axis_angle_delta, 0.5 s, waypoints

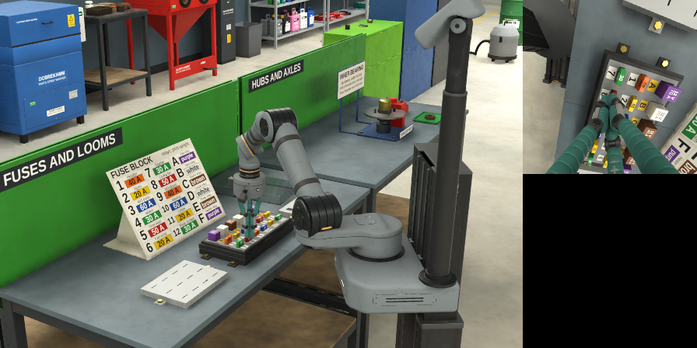R 377 -391 889, 1 -1 -100, 89 45 0, 2. Base. Camera 426 1730 1875, -4 -94 -35, -100 4 0

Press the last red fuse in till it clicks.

position: 2.4 3.5 1.4; rotation: 0.71 0.70 0.04 0.7; gripper: 0.0
base: 0.0 0.0 0.0
